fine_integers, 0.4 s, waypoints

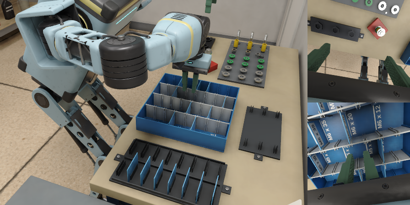R 442 -118 94, 0 0 -100, -100 1 0, 20. L 420 260 245, -1 0 -100, 0 -100 0, 110. Base. Camera 605 -908 631, -27 75 -60, 94 34 0
44178,-11816,9373,-22009,22341,14,1973,41958,26011,24485,-31395,-27,105,11000,0,0,0

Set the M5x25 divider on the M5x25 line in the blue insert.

41272,-26488,9368,-22040,22365,4,1973,41946,26044,24512,-31389,-29,100,11000,12,7,1
